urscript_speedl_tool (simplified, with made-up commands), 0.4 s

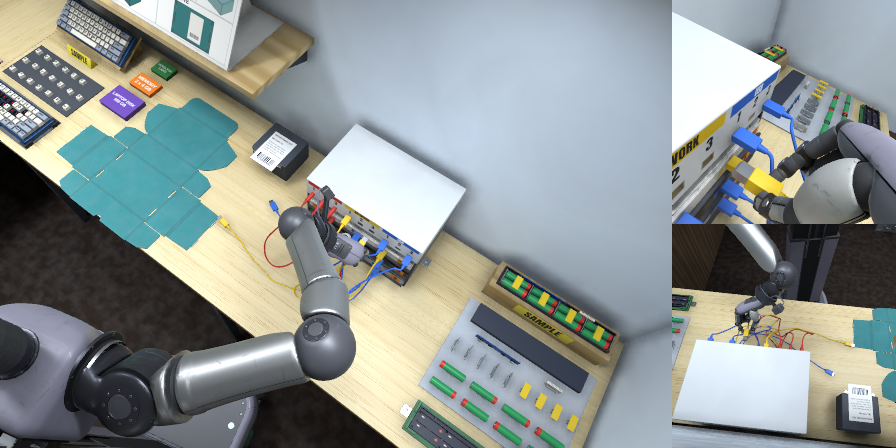R 99 933 415, 28 88 39, 81 0 -59, 3, tips 14 29 104, 14 51 105, 5 38 52, -9 36 47. Base. Camera 1130, 5 89 45, 100 -5 0

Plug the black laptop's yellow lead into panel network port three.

speedl(in_tool([0.026, -0.006, 0.032, -0.10, -0.09, -0.06]), a=5)
rq_move(254)
set_thumb([0.000, 0.000, 0.000])
set_index([0.000, 0.000, 0.000])
set_middle([0.000, 0.000, 0.000])
set_ring([0.000, 0.000, 0.000])
set_base([0.000, 0.000, 0.000])
